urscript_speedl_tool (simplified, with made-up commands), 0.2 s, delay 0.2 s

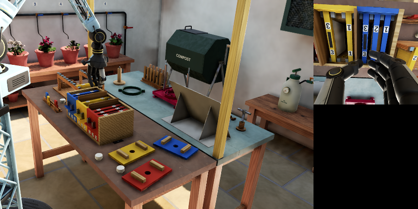R -302 614 1683, 0 100 0, -62 0 78, 13, tips 0 -19 176, 30 17 178, 0 17 178, -30 17 178. Base. Camera 832, 3 40 92, 100 -7 0

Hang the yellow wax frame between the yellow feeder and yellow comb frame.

speedl(in_tool([-0.053, 0.229, 0.004, 0.00, 0.00, 0.00]), a=5)
rq_move(233)
set_thumb([0.000, 0.000, 0.000])
set_index([0.000, 0.000, 0.000])
set_middle([0.000, 0.000, 0.000])
set_ring([0.000, 0.000, 0.000])
set_base([0.000, 0.000, 0.00])
